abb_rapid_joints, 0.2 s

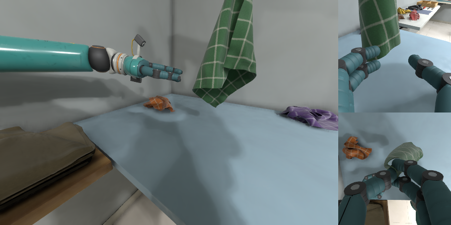R joints 155 50 -101 74 117 -89 172, 561 -86 403, 34 -1 -94, -47 -87 -16, 0, tips 0 -2 143, 12 4 148, -12 -5 144. L joints 69 62 -48 92 -31 49 -171, 533 57 150, 2 -98 -20, -100 -2 0, 40, tips 0 29 145, 12 -28 146, -12 -28 146. Torso joints 424. Base. Head 10 22. Camera 193 16 174, 91 16 -38, 17 -98 0
T_ROB_R: MoveAbsJ [154.7,50.2,-101.2,73.9,116.7,-88.6,172.0], vmax, fine, tool0;
T_ROB_R: g_MoveTo 0.0;
T_ROB_R: Set_thumb [0.0,-1.5,143.5];
T_ROB_R: Set_index [11.5,4.4,148.1];
T_ROB_R: Set_middle [-11.5,-4.7,143.9];
T_ROB_L: MoveAbsJ [68.5,61.5,-48.0,91.6,-30.7,48.5,-171.1], vmax, fine, tool0;
T_ROB_L: g_MoveTo 39.9;
T_ROB_L: Set_thumb [0.0,28.7,145.4];
T_ROB_L: Set_index [11.5,-28.4,146.3];
T_ROB_L: Set_middle [-11.5,-28.3,146.5];
Set_torso [423.9];
Set_base [0.0,0.0,0.0];
Set_head [10.0,22.0];

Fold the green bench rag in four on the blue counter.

T_ROB_R: MoveAbsJ [154.8,50.3,-101.2,73.9,116.7,-88.7,172.0], vmax, fine, tool0;
T_ROB_R: Set_thumb [0.0,22.0,127.6];
T_ROB_R: Set_index [11.5,-20.7,133.2];
T_ROB_R: Set_middle [-11.5,-20.6,134.0];
T_ROB_L: MoveAbsJ [64.2,63.7,-44.5,101.4,-35.5,38.1,-164.7], vmax, fine, tool0;
T_ROB_L: g_MoveTo 30.9;
T_ROB_L: Set_thumb [0.0,24.0,145.4];
T_ROB_L: Set_index [11.5,-24.4,146.3];
T_ROB_L: Set_middle [-11.5,-23.4,146.5];
